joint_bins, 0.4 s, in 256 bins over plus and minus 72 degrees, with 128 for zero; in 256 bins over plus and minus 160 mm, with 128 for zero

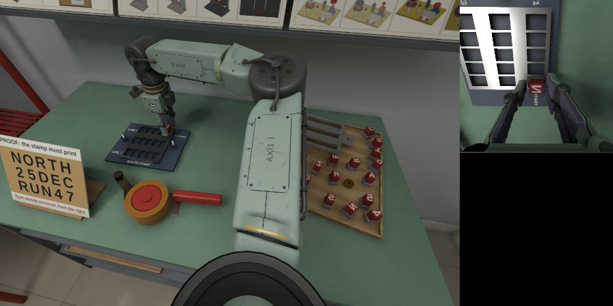R joints 5 106 -100 81 -72 84 -18, 711 335 852, 0 0 -100, 100 2 0, 34. Torso joints 614. Base. Head 12 49. Camera 232 16 1340, 64 14 -76, 21 -98 0

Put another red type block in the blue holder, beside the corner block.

136 133 134 133 132 132 123 72 128 128 128 128 128 128
